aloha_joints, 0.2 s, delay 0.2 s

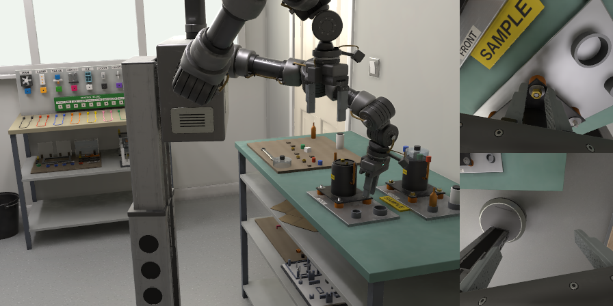R joints -29 139 49 131 -65 35 142, 389 -301 392, 0 0 -100, 50 -87 0, 110. L joints 84 -17 -134 36 -69 32 108, 585 45 50, -13 12 -98, -65 -76 0, 27. Torso joints 836. Base. Camera 199 -1598 666, -4 96 -28, 100 3 -3
[1.472, -0.296, -2.332, 0.628, -1.202, 0.564, 1.881, 0.24, -0.501, 2.427, 0.856, 2.288, -1.135, 0.614, 2.475, 1.00, 0.836, 0.000, 0.000, 0.000]

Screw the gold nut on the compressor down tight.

[1.436, -0.197, -2.100, 0.599, -1.270, 0.470, 2.530, 0.24, -0.499, 2.426, 0.856, 2.288, -1.136, 0.617, 2.473, 1.00, 0.835, 0.000, 0.000, 0.000]
